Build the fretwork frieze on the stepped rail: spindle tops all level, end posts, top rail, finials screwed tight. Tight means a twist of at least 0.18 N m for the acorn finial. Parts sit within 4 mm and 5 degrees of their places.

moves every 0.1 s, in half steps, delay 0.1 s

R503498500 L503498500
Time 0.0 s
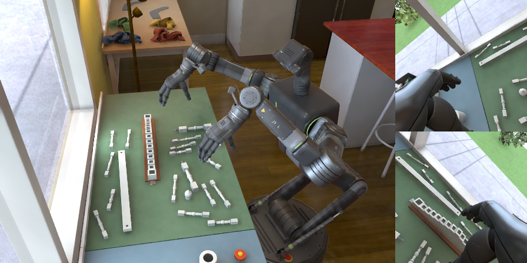C537 R476702576500600500407500464096t515488623i521606624m504606625r487607622l472604602e513691653 L515691477500600500593500536096t515512623i521394624m504394625r487393622l472396602e595683447

R503492500 L503494500
R504482502e502490499 L504482502e491500502
R504468502e506476498 L505468503e487494506
R505454503500500503500e510462499 L505454503500500503500e489480509
R505448503e510456497 L507448502e489474512
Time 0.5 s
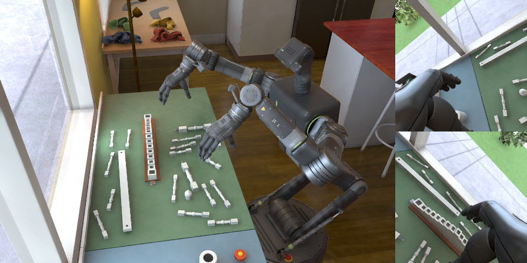C537 R476699576500600500407500464096t515488623i521606624m504606625r487607622l472604602e514689653 L515688477500600500593500536096t515512623i521394624m504394625r487393622l472396602e594682448

R504442502e509454492 L504442502e488470513
R502442499e509450492 L501442502e489464515
R502446499e512448495 L500446500e495460512
R501452502e510452499 L500452500e496462511
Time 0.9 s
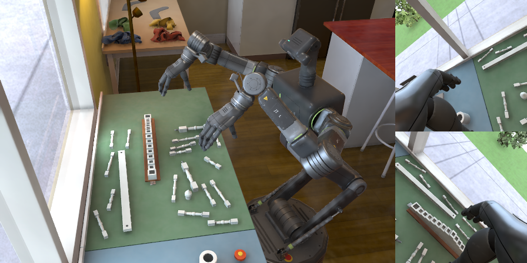C537 R477689576499600500407499464096t515488623i521606624m504606625r487607622l472604602e516680652 L516678478499600500593501536096t515512623i521394624m504394625r487393622l472396602e592676450

R501454502e510454499 L503454500e498462510
R500456500e509454498 L503454500e499462508
R502454499e509452498 L501454502e498462510
R503458500e507456499 L500458500e496464508
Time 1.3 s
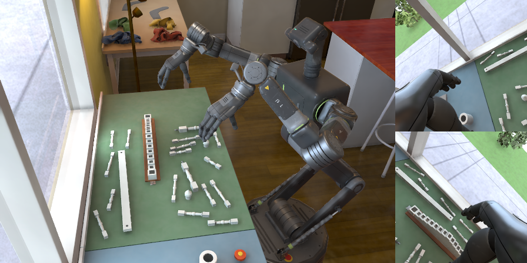C537 R476680576499600500407500464096t515488623i521606624m504606625r487607622l472604602e518671652 L516669478499600500593501536096t515512623i521394624m504394625r487393622l472396602e592669452

R503452500e507454499 L500454500e495462510
R501452502e507452499 L502452499e496460508
R500450500e506450498 L501450502e495460510
R500454500e506452498 L501452502e495460510
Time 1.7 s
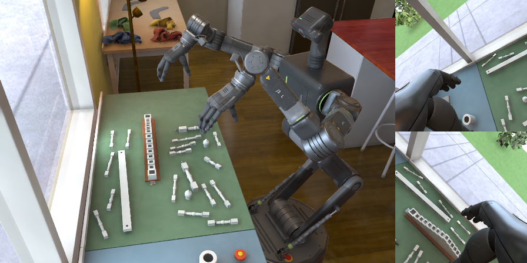C537 R476672576499600500407499464096t515488623i521606624m504606625r487607622l472604602e519662651 L516661477499600500593501536096t515512623i521394624m504394625r487393622l472396602e591662454

R500456500499500498500e503456497 L500456500e494464508
R501456502e503456497 L502456499e494464508
R501454502e503456497 L503456500499500498500e491466508
R503452500e503454497 L501454502e489466509
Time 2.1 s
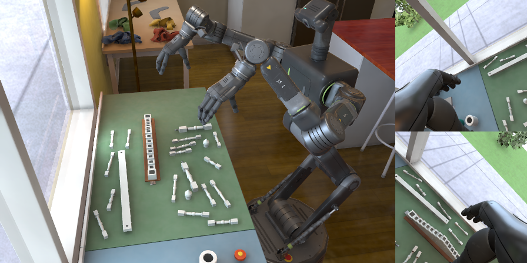C537 R476664576500600500407500464096t515488623i521606624m504606625r487607622l472604602e520653651 L515653477499600500593500536096t515512623i521394624m504394625r487393622l472396602e590655455

R503460500e502458499 L501460502e488472508
R503470500e501464502 L500470500e491480505
R500484500 L503484500e493492504
L503494500e493504504
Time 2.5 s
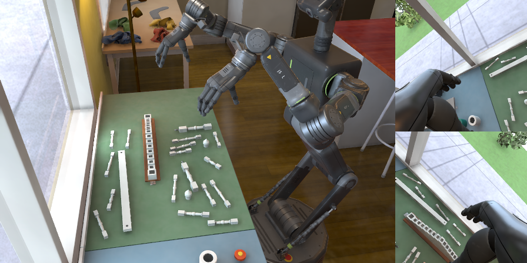C537 R476656576500600500407500464096t515488623i521606624m504606625r487607622l472604602e520645651 L515646477500600500593500536096t515512623i521394624m504394625r487393622l472396602e589649456

hold
hold
hold
hold
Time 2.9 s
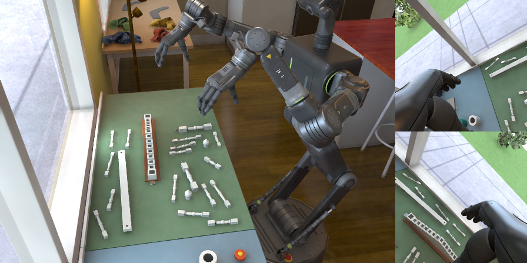C537 R476656576500600500407500464096t515488623i521606624m504606625r487607622l472604602e520644652 L515645477500600500593500536096t515512623i521394624m504394625r487393622l472396602e588650457

B501498505
B505492516
B510485530
R498500504 B515477544
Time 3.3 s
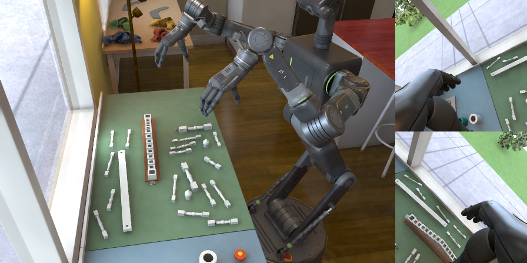C537 R475656573500600500408500462096t515488623i521606624m504606625r487607622l472604602e518644651 L517645475500600500592500539096t515512623i521394624m504394625r487393622l472396602e589650457

B519471557
B523467567
B526464574
B527462579
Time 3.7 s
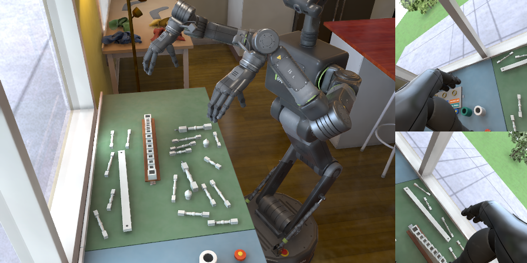C537 R464656558500600500415500447096t515488623i521606624m504606625r487607622l472604602e497644642 L522645468500600499585500553096t515512623i521394624m504394625r487393622l472396602e596650461

B527462579
B526463576
B524466570
B521470563
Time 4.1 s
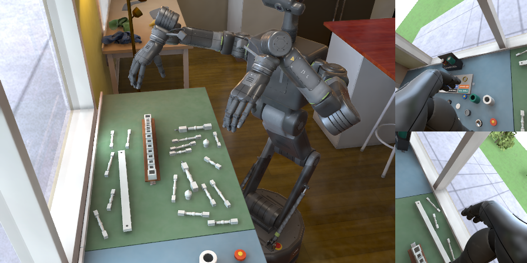C537 R455656534500600500429500430096t515488623i521606624m504606625r487607622l472604602e469644623 L531645459500600500571500570096t515512623i521394624m504394625r487393622l472396602e605650469

L506498500501500502500 B517475552
L507498499 B513481538
B508487524
B503495510
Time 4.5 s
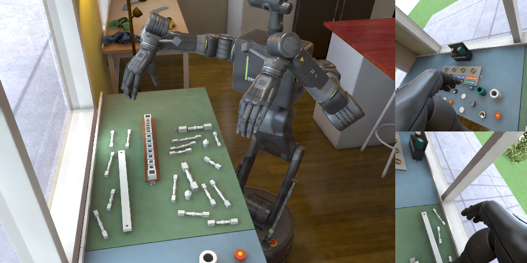C537 R453656518500600500439500421096t515488623i521606624m504606625r487607622l472604602e453644607 L538645455500600500561500580096t515512623i521394624m504394625r487393622l472396602e611650475

hold
hold
hold
hold
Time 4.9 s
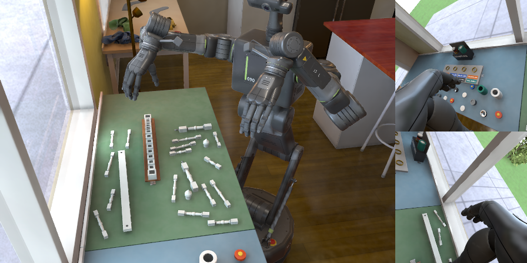C537 R454656518500600500440500420096t515488623i521606624m504606625r487607622l472604602e451644605 L540645455499600500560500580096t515512623i521394624m504394625r487393622l472396602e612650476

hold
hold
hold
hold
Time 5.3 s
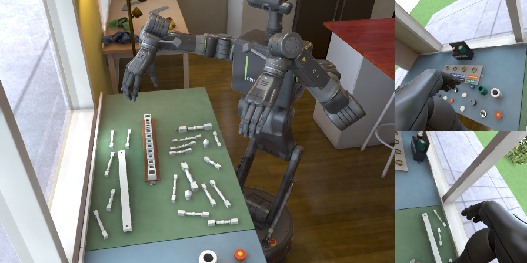C537 R453656517500600500440500420096t515488623i521606624m504606625r487607622l472604602e451644605 L539645454500600500560500580096t515512623i521394624m504394625r487393622l472396602e611650476

hold
hold
hold
hold
Li501500500r500511501l500502501
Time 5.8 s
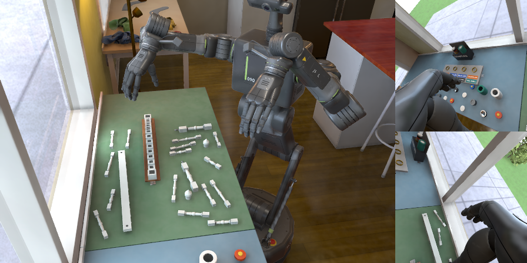C537 R453656517500600500440500420096t515488623i521606624m504606625r487607622l472604602e451644605 L539645454500600500560500580096t515512623i521394624m504394625r487393622l472396602e612650476

Li502500500m501500500r500542494l502524507
Li502500500m502500500r502563467l506554496
Lr503549448l507560468
Ll504536455
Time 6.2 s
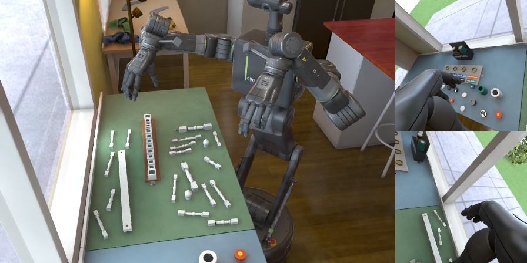C537 R453656517500600500440500420096t515488623i521606624m504606625r487607622l472604602e451644605 L539645454500600500560500580096t515512623i523395624m505394625r489452601l476440605e611650476

Ll501509466
Ll500499488
Lr500499495l501500495
L501500502l501500496
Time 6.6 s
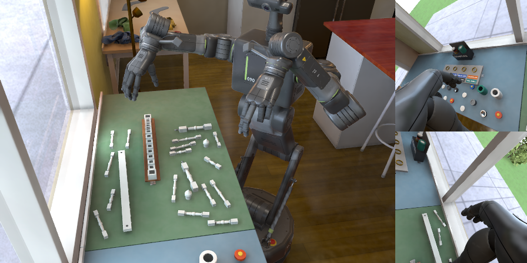C537 R453656517500600500440500420096t515488623i521606624m504606625r487607622l472604602e451644605 L539645454500600500560500580096t515512623i523394624m506394625r490461570l478461563e611650476

L501504502501502502500l500499497
L501514502504504502500
L501524502510506502500
L501536502513510502500
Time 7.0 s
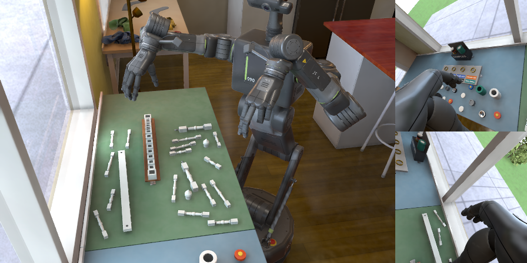C537 R453656517500600500440500420096t515488623i521606624m504606625r487607622l472604602e451644605 L539647454499600502561499579096t515512623i523394624m506394625r490460566l479461560e612651475

L503546503515512506500
L504556505518514506500e513556497
L505564506521516509500
L506572508525516511500
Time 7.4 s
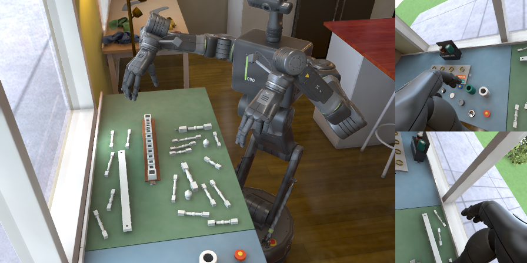C537 R453656517500600500440500420096t515488623i521606624m504606625r487607622l472604602e451644605 L539656455497599512567493574096t515512623i523394624m506394625r490460566l479461560e614658475

L511578509526516512500
L515580511527516514500e532578507
L520580514529516515500e536582512
L524582516530516517500e541586518
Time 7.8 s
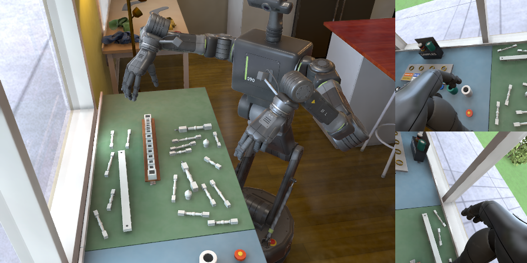C537 R453656517500600500440500420096t515488623i521606624m504606625r487607622l472604602e451644605 L540671457491595529575488565096t515512623i523394624m506394625r490460566l479461560e620671475

L531580518530514520500e551580523
L537578519529510522500e559580529
L542574519529508522500e564576535
L546568521527506522500e565568540
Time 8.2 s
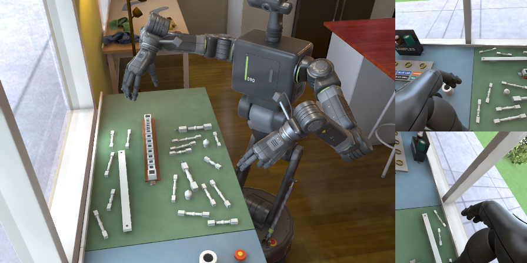C537 R453656517500600500440500420096t515488623i521606624m504606625r487607622l472604602e451644605 L546686461482586548582487555096t515512623i523394624m506394625r490460566l479461560e629687479

L551564520525504521500e569562544
L553558523524500522500
L555552522522498520500
L556542520520496520500
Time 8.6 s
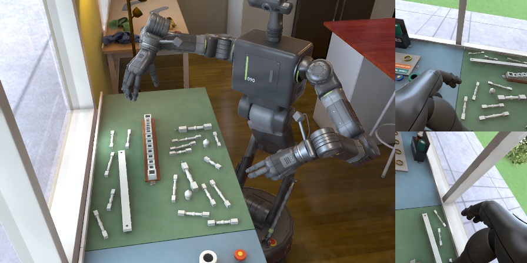C537 R453656517500600500440500420096t515488623i521606624m504606625r487607622l472604602e451644605 L555697465471574561585490552096t515512623i523394624m506394625r490460566l478461560e641698487

L556538520518496519500
L555532519515494518500e568518550
L552526519513492515500e567510548
L551518517512492514500e564502545
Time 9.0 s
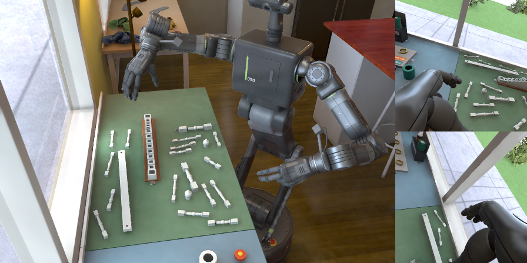C537 R453656517500600500440500420096t515488623i521606624m504606625r487607622l472604602e451644605 L564704469460563567584495554096t515512623i523394624m506394625r490460566l478461560e654705497

L547514515509492511500e556498542
L541510515508494509500e551492538
L539506515506494508500e545490535
L533504514506494508500e541488530
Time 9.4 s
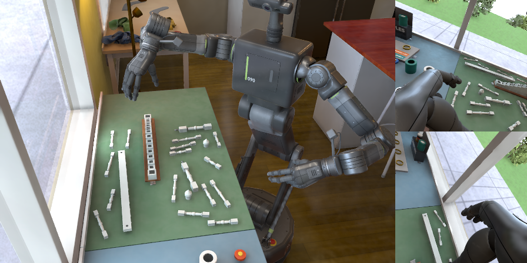C537 R454656517500600500440500420096t515488623i521606624m504606625r487607622l472604602e451644605 L573707471453556568581498558096t515512623i523394624m506394625r490460566l478461560e666704505

L529502512505494506500e536488527
L523500512502496506500e529488522
L521498509501496504500e523488518
L514500507503496503500e519490513
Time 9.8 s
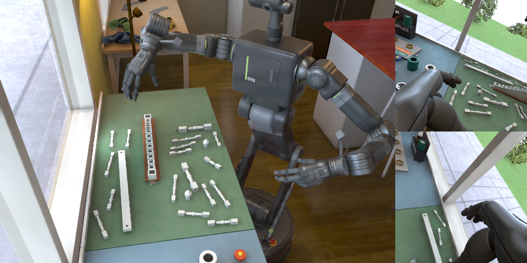C537 R454656517500600500440500420096t515488623i521606624m504606625r487607622l472604602e451644605 L578707473448552568579500561096t515512623i523394624m506394625r490460566l478461560e672702511

L510498505e513492510
L507498505501500502500e508494504
L503496503
hold
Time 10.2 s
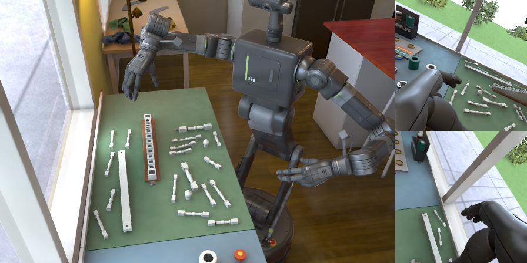C537 R454656517500600500440500420096t515488623i521606624m504606625r487607622l472604602e451644605 L580707474446550568578500562096t515512623i523394624m506394625r490460566l479461560e675700513

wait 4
L498496504
hold
hold
L500498503
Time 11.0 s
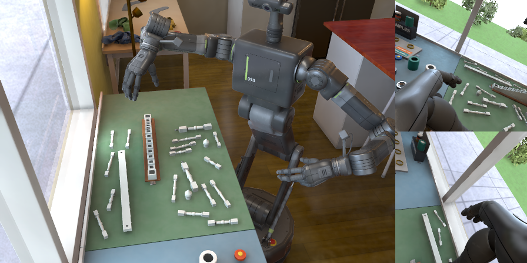C537 R454656517500600500440500420096t515488623i521606624m504606625r487607622l472604602e451644605 L580707474446550568578500562096t515512623i523394624m506394625r490460566l478461560e675700513

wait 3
Rr500498500
Ri501500500m501500500r500475500l501490505
Ri502500500m502500500r501445484l504460505
Ri502500500r502442458l507438483
Rr502465448l506450456
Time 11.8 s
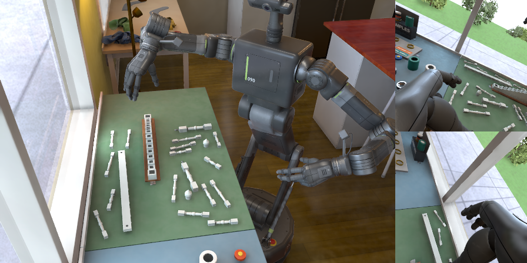C537 R454656517500600500440500420096t515488623i522605624m505606625r488575620l473587609e451644605 L580707474446550568578500562096t515512623i523394624m506394625r490460566l478461560e676700513

Rr501489468l503479457
Rl500499478
Rr501500498l500501494
Rr501500498
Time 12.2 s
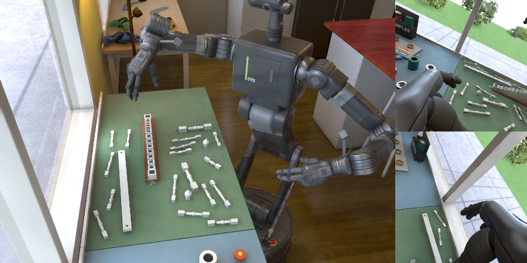C537 R454656517500600500440500420096t515488623i523606624m506606625r490540571l479539564e451644605 L580707474446550568578500562096t515512623i523394624m506394625r490460566l478461560e676700513

R501500502499500498500r500500498l501500498
R503502497497500497500r500500497l500501497
R508506494494498492500l500500498
R514508488490498488500l500500499
R518510485487496485500
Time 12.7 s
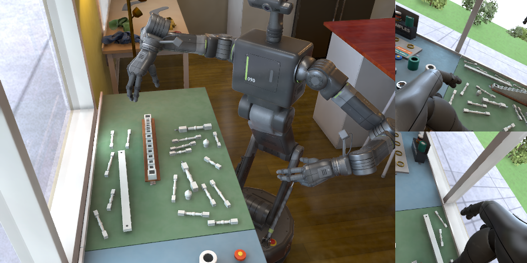C537 R454656516502600498440500420096t515488623i523606624m506606625r490540567l479539560e451645605 L580707474446550568578500562096t515512623i523394624m506394625r490460566l478461560e676700513

R524512479485496479500e495516507
R529512475481496474500e495516510
R535514473477496470500e493524511
R539512472475496464500e493532511
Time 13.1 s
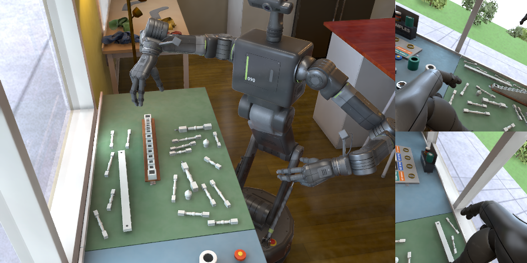C537 R459659512515598489442500419096t515488623i523606624m506606625r490540567l479539560e450648606 L580707474446550568578500562096t515512623i523394624m506394625r490460566l479461560e676700513

R544506471472498458500e493536511
R546502471470498452500e493536516
R549496471469500448500e494538515
R549488474468502441500e494540521
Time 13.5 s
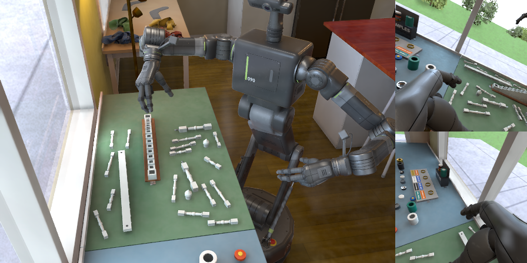C537 R468660505539588474444500417096t515488623i523606624m506606625r490540567l479539560e449654608 L580707474446550568578500562096t515512623i523394624m506394625r490460566l478461560e675700513

R547482478469504435500e496546519
R541468484466504429500e497546521
R532458489465506422500e498548525
R519452494464508418500e499550530
